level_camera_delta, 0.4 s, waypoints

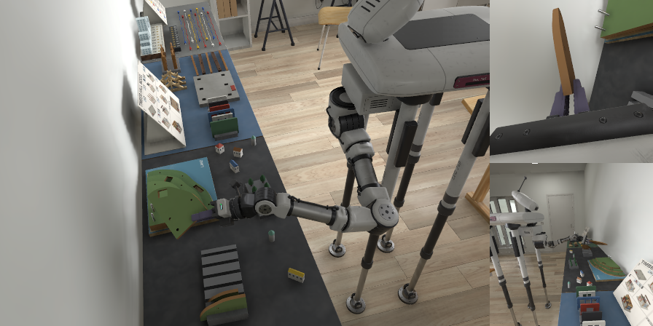R -219 880 716, -95 30 2, 27 85 46, 9. Base. Camera 1084, -5 68 73, 100 8 0

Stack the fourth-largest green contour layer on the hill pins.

R416553584466528529491 B500500500
